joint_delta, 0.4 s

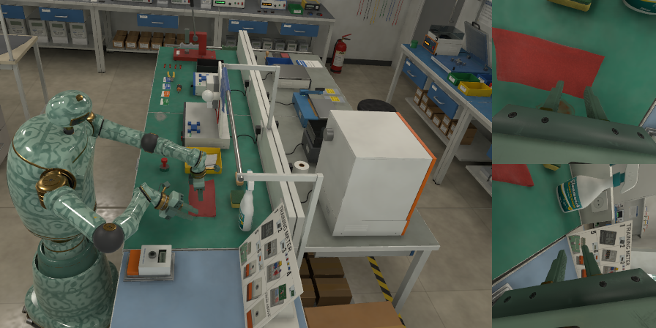R joints 104 52 -103 129 48 -89 30, 578 -198 969, 87 0 -50, 50 -2 87, 30. L joints 83 -1 -59 58 95 -127 92, 619 20 886, 11 4 -99, -1 -100 -4, 39. Torso joints 247. Base. Camera 538 -1417 2107, 15 80 -58, 99 -12 9

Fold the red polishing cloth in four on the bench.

L497444481410438556457500 B500500500
